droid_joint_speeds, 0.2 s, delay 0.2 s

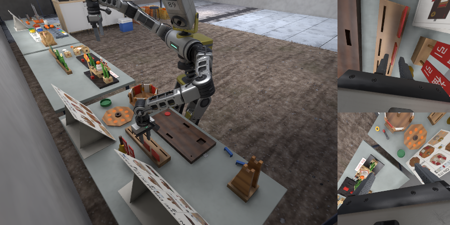R joints 127 26 -104 57 117 -110 52, 509 -210 472, 0 0 -100, 34 94 0, 110. L joints 90 61 -110 87 91 -70 -49, 466 370 97, 1 0 -100, 97 25 1, 29. Torso joints 436. Base. Camera 623 1008 800, -33 -70 -63, -90 43 -1

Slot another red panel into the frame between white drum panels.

[0.00, 0.00, 0.00, 0.00, 0.00, 0.00, 0.00, 0.00, -0.09, -0.04, -0.01, -0.06, -0.02, 0.08, -0.01, 0.74, 0.000, 0.000, 0.000, 0.00]
